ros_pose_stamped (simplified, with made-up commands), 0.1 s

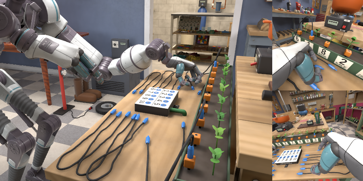R 703 -293 194, 17 62 -77, 97 -25 1, 50, tips 22 10 154, 21 106 154, 9 55 93. L 941 227 16, 47 -44 -77, -68 -73 0, 15, tips 24 -33 133, 26 -83 135, 9 -55 93. Base. Camera 1085 -856 409, -35 86 -37, 93 37 0
right_pose: {position: {x: 0.7033, y: -0.2932, z: 0.1945}, orientation: {x: -0.742, y: -0.576, z: -0.275, w: 0.204}}
right_gripper: {position: 0.0500}
right_thumb: {thumb_x: 0.0216, thumb_y: 0.0100, thumb_z: 0.1536}
right_index: {index_x: 0.0210, index_y: 0.1061, index_z: 0.1543}
right_middle: {middle_x: 0.0087, middle_y: 0.0547, middle_z: 0.0928}
left_pose: {position: {x: 0.9410, y: 0.2272, z: 0.0158}, orientation: {x: 0.874, y: -0.345, z: 0.319, w: 0.125}}
left_gripper: {position: 0.0154}
left_thumb: {thumb_x: 0.0243, thumb_y: -0.0328, thumb_z: 0.1333}
left_index: {index_x: 0.0257, index_y: -0.0826, index_z: 0.1348}
left_middle: {middle_x: 0.0089, middle_y: -0.0546, middle_z: 0.0930}
base: {forward: 0.0000, left: 0.0000, turn_left: 0.000}

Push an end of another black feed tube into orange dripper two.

right_pose: {position: {x: 0.7034, y: -0.2935, z: 0.1943}, orientation: {x: -0.742, y: -0.576, z: -0.275, w: 0.204}}
right_gripper: {position: 0.0504}
right_thumb: {thumb_x: 0.0216, thumb_y: 0.0099, thumb_z: 0.1535}
right_middle: {middle_x: 0.0088, middle_y: 0.0547, middle_z: 0.0929}
left_pose: {position: {x: 0.9444, y: 0.2244, z: 0.0048}, orientation: {x: 0.875, y: -0.343, z: 0.319, w: 0.122}}
left_gripper: {position: 0.0166}
left_thumb: {thumb_x: 0.0240, thumb_y: -0.0324, thumb_z: 0.1335}
left_index: {index_x: 0.0257, index_y: -0.0846, index_z: 0.1348}
left_middle: {middle_x: 0.0089, middle_y: -0.0546, middle_z: 0.0934}
base: {forward: 0.0001, left: 0.0000, turn_left: 0.000}
